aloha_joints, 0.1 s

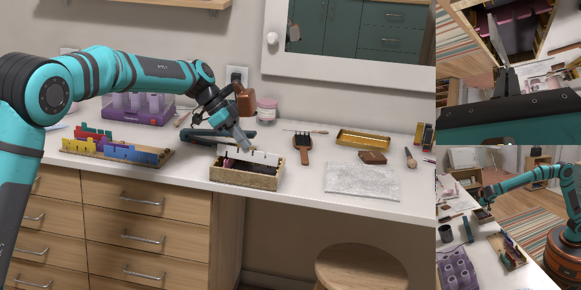R joints 0 23 84 -44 68 90, 912 -141 112, 17 -64 -75, 97 26 0, 3. Camera -255 -737 690, 79 46 -41, 52 -85 3
[-0.003, 0.396, 1.459, -0.766, 1.189, 1.577, 0.03]

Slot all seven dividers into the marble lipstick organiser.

[-0.003, 0.396, 1.481, -0.772, 1.162, 1.592, 0.00]
